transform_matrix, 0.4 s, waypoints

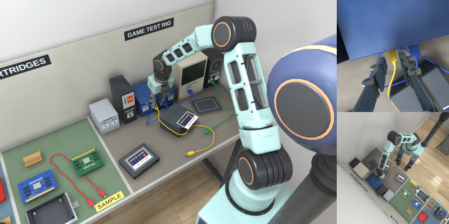R 596 -147 90, 20 -4 -98, -22 -98 0, 28. Base. Camera -37 451 965, 46 -50 -73, -71 -70 3
matrix: 0.956 -0.215 0.198 0.596 -0.211 -0.977 -0.041 -0.147 0.202 -0.003 -0.979 0.090; gripper: 0.028
base: 0.000 0.000 0.000

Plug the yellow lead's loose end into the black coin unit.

matrix: 0.970 0.081 0.229 0.524 0.078 -0.997 0.018 -0.126 0.230 0.000 -0.973 0.134; gripper: 0.034
